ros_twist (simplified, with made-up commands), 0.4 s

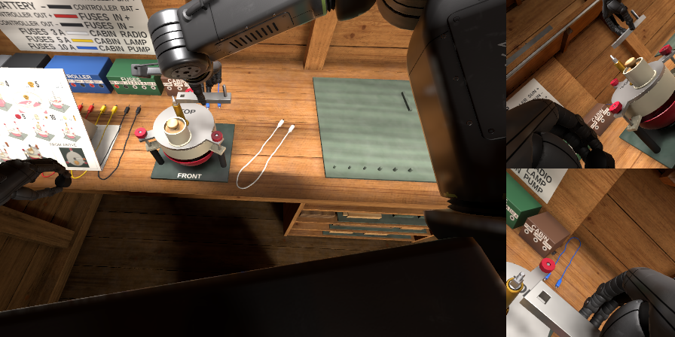R 531 44 1087, 1 0 -100, 98 -17 1, 19, tips 13 23 104, 20 55 105, 5 55 105, -9 35 47, -18 35 43. L 383 360 1031, 37 -22 -90, -78 46 -43, 19, tips 12 -23 105, 19 -55 105, 5 -53 106, -9 -36 47, -18 -35 43. Base. Camera 119 -8 1443, 49 -8 -87, -15 -99 0

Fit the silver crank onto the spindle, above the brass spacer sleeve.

right_twist: {linear: {x: 0.024, y: 0.033, z: -0.016}, angular: {x: 0.00, y: 0.00, z: 0.00}}
right_gripper: {position: 0.005}
right_thumb: {thumb_x: 0.000, thumb_y: 0.000, thumb_z: 0.000}
right_index: {index_x: 0.000, index_y: 0.000, index_z: 0.000}
right_middle: {middle_x: 0.000, middle_y: 0.000, middle_z: 0.000}
right_ring: {ring_x: 0.000, ring_y: 0.000, ring_z: 0.000}
right_little: {little_x: 0.000, little_y: 0.000, little_z: 0.000}
left_twist: {linear: {x: 0.000, y: 0.000, z: 0.000}, angular: {x: 0.00, y: 0.00, z: 0.00}}
left_gripper: {position: 0.004}
left_thumb: {thumb_x: 0.000, thumb_y: 0.000, thumb_z: 0.000}
left_index: {index_x: 0.000, index_y: 0.000, index_z: 0.000}
left_middle: {middle_x: 0.000, middle_y: 0.000, middle_z: 0.000}
left_ring: {ring_x: 0.000, ring_y: 0.000, ring_z: 0.000}
left_little: {little_x: 0.000, little_y: 0.000, little_z: 0.000}
cmd_vel: {linear: {x: 0.000, y: 0.000}, angular: {z: 0.000}}
